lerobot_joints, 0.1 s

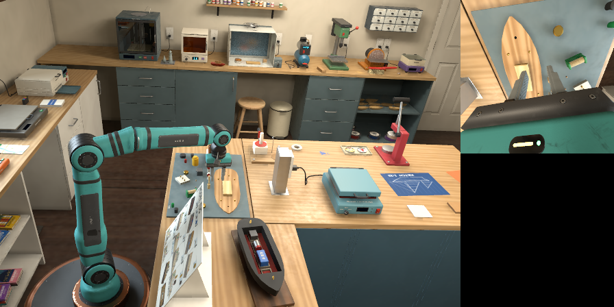R joints -22 -2 99 0 84 -75, 590 217 135, 0 -1 -100, -99 -13 0, 38. Base. Camera 537 -1240 1127, 6 86 -51, 100 -4 6
{"j1.pos": -22.4, "j2.pos": -2.4, "j3.pos": 98.7, "j4.pos": -0.4, "j5.pos": 83.7, "j6.pos": -75.1, "grip.pos": 35, "forward.pos": 0.0, "left.pos": 0.0, "turn_left.pos": 0.0}

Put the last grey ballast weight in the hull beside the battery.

{"j1.pos": -30.4, "j2.pos": -1.8, "j3.pos": 98.8, "j4.pos": 0.1, "j5.pos": 82.9, "j6.pos": -66.4, "grip.pos": 35, "forward.pos": 0.0, "left.pos": 0.2, "turn_left.pos": 0.0}
